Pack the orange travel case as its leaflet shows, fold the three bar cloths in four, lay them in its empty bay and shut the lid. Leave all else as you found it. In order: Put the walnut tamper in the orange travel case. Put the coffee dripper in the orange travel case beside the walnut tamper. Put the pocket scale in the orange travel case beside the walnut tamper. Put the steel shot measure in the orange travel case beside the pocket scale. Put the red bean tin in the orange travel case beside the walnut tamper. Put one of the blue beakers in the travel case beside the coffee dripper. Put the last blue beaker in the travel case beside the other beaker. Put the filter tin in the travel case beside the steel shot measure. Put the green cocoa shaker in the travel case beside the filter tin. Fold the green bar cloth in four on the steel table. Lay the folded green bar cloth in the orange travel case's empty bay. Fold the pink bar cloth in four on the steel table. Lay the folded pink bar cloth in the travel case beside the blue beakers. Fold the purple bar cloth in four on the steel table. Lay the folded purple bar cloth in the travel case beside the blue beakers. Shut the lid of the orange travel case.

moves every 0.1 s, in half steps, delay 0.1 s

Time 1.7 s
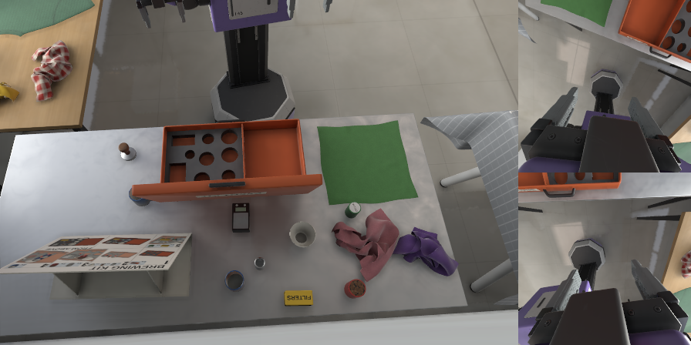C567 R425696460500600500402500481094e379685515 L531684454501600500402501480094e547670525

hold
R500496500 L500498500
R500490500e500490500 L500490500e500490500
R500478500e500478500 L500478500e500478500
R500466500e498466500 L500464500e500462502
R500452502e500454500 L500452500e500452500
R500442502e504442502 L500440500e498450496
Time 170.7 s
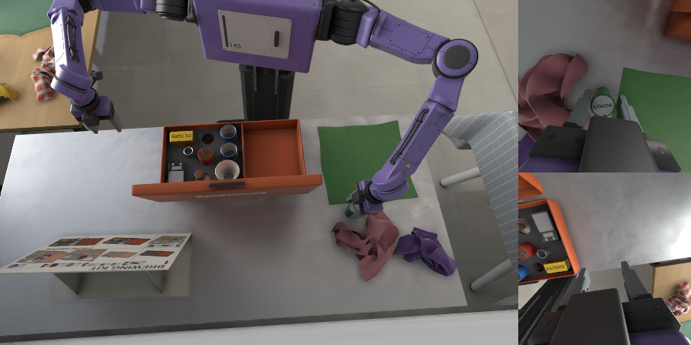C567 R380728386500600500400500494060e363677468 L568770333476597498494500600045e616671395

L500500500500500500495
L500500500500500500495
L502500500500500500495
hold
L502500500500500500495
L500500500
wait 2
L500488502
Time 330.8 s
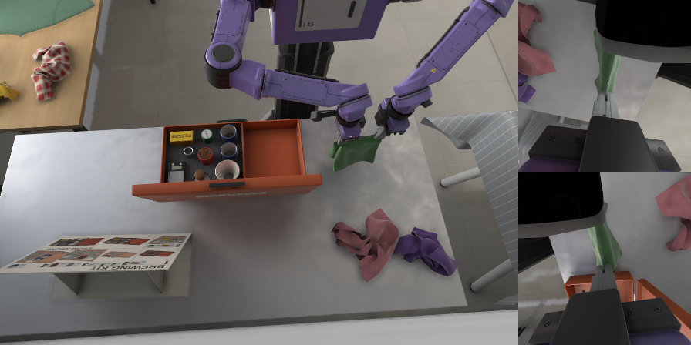C567 R555733375508600501512501401002e470674399 L584733379492600499488500599003e635629428

R419472488 L419472482500504500500
R415478485498504500500 L413478483500504500500
R413484485500504500500e430496529 L411484483500506500500
R411490485500504500500e429500533 L411490481
R409494487500504500500e431506535 L409494481500504502500
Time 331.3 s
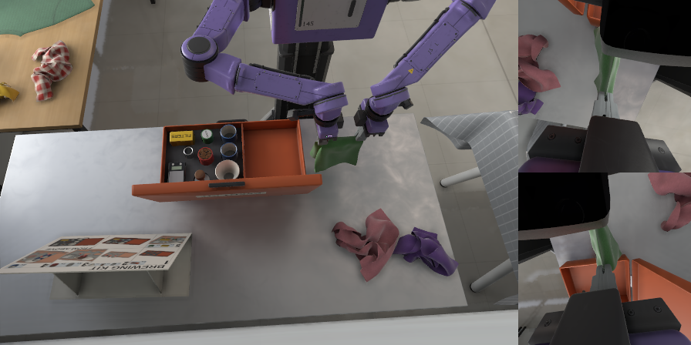C567 R538729372508600501509500400002e456673404 L566729375493600499491500600003e623630423

R407496485500504500500e431504539 L409496481500504502500
R407498485500506502500e439504537 L409498481500504502500
R409500485e441508540 L407500483500504500500
R409500485500504502500 L409500481500504500500
R409500485 L409502481500504500500
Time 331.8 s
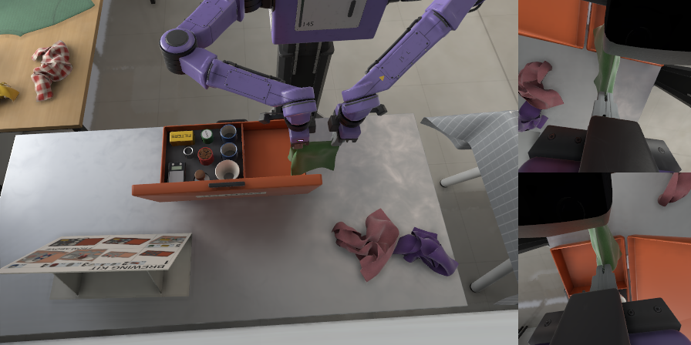C567 R519728368508600500506500400002e443674412 L548728370493600500494499600003e609634418

R409502483502502500500 L409502481
R409504483502502500500 L409506481
R413510481 L413510481e435546485
R417516482500502502500 L419516480
R429528483 L431526483
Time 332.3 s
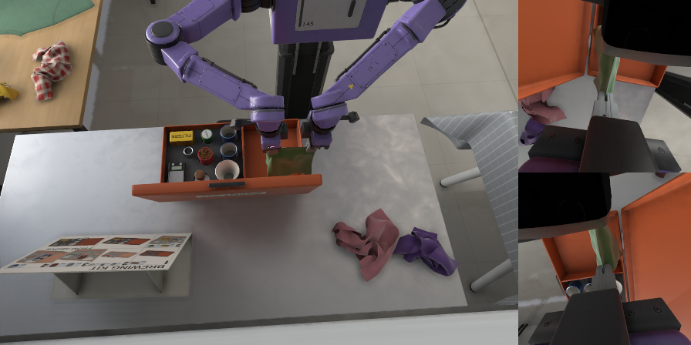C567 R501730365508600501505500400002e433675420 L529730366493600500495499600003e594643414

R441536483e478522522 L443536482
R457542485 L459544485
R469544488 L471546486
R483540491 L485542491
R492534493 L494534494
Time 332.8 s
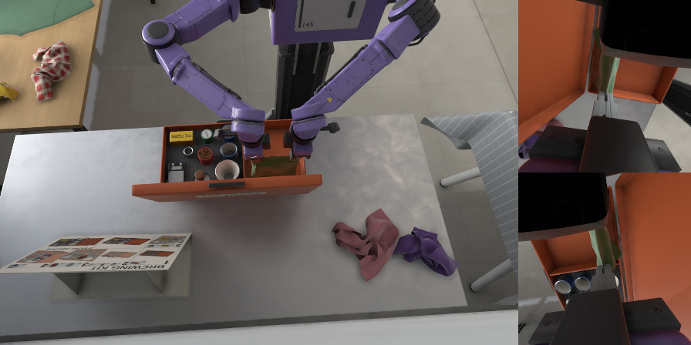C567 R492738361508600501504500400002e431679423 L520738363493600500495499600003e585653412

R498522498 L500522496e503518492
Le505512492
hold
hold
hold
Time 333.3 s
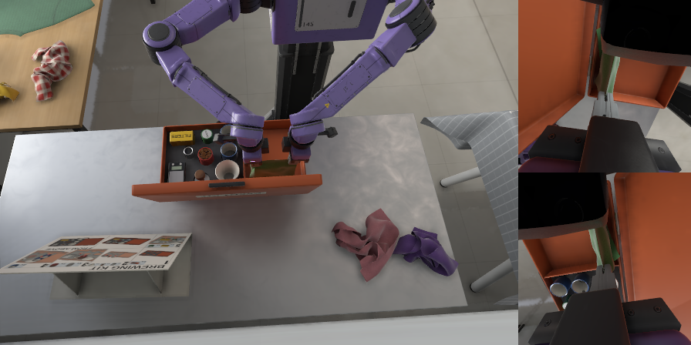C567 R491741361508600501504500400002e431680423 L520741362492600500495500600003e586655411

hold
hold
hold
hold
L502500500
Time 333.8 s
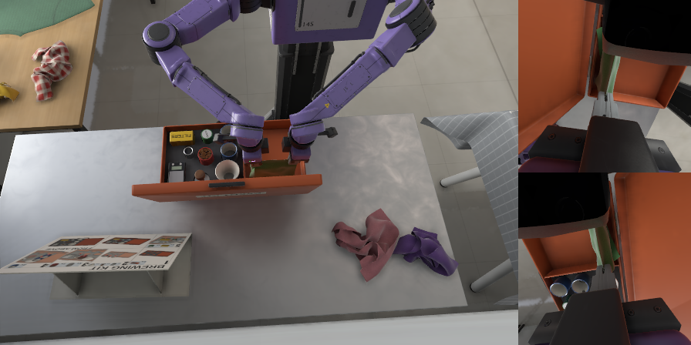C567 R491741361508600501504500400002e431680423 L520741362492600500495500600003e586655411

hold
hold
hold
hold
hold
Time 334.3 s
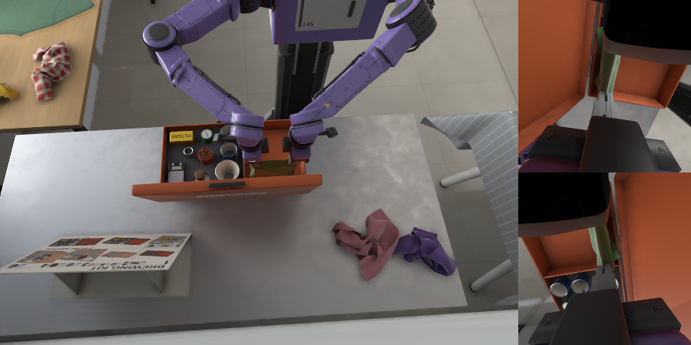C567 R491741361508600501504500400002e431680423 L520741362492600500495500600003e586655411

R502504504 L502502504
R501508508 L503508510
R503514518 L505514518
R502518526 L504518526
R503522534 L503522534
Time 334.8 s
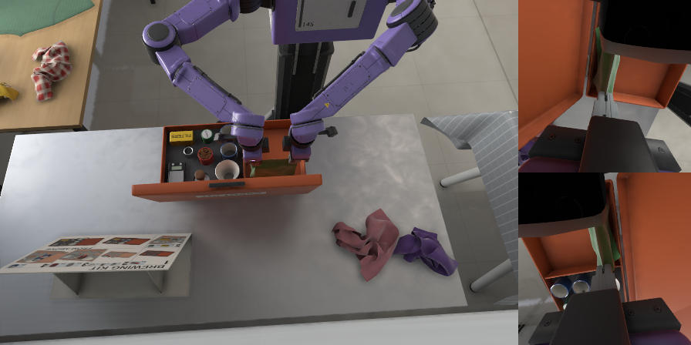C567 R492742363507600500504500400002e430680424 L521743365492600500495500600003e586654411

R503526542 L503526542
R500528546498500500500e480512529 L502528546
R498530548e479514533 L500528548498500500500e506488502
R498530548496500500500 L498530548e506494500
R498532546496500500500 L498530548496500500500e508494501
